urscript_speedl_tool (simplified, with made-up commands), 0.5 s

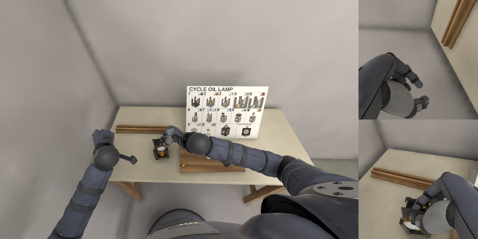R -78 539 309, -65 76 -7, -4 6 100, 0, tips 15 37 124, 16 53 125, 6 44 66, -10 42 59, -21 41 53. L -351 550 302, -70 71 8, -1 10 -99, 6, tips 15 -32 124, 15 -63 125, 6 -43 74, -10 -41 66, -22 -39 59. Camera 708, 0 78 63, 100 0 0

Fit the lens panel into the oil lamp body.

right: speedl(in_tool([0.000, -0.001, 0.014, -0.02, -0.11, -0.01]), a=5)
right: rq_move(254)
right: set_thumb([0.000, 0.000, 0.000])
right: set_index([0.000, 0.000, 0.000])
right: set_middle([0.000, 0.000, 0.000])
right: set_ring([0.000, 0.000, 0.000])
right: set_little([0.000, 0.000, 0.000])
left: speedl(in_tool([0.000, 0.000, 0.000, 0.00, 0.00, 0.00]), a=5)
left: rq_move(238)
left: set_thumb([0.000, 0.000, 0.000])
left: set_index([0.000, 0.000, 0.000])
left: set_middle([0.000, 0.000, 0.000])
left: set_ring([0.000, 0.000, 0.000])
left: set_little([0.000, 0.000, 0.000])
